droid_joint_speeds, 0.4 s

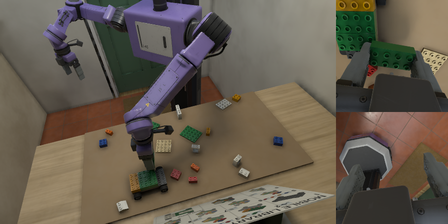R joints 146 80 40 125 -44 -110 76, 400 -330 179, 0 0 -100, 0 -100 0, 94. L joints 126 26 26 85 -27 -66 -9, 570 259 92, -1 0 -100, -79 -61 1, 62. Torso joints 700. Base. Camera 844 597 754, -55 -44 -71, -54 83 -10

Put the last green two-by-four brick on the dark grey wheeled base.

[0.00, 0.00, 0.00, 0.00, 0.00, 0.00, 0.00, 0.00, -0.09, 0.09, -0.08, -0.28, 0.13, -0.11, 0.00, 0.44, 0.000, 0.000, 0.000, 0.000]
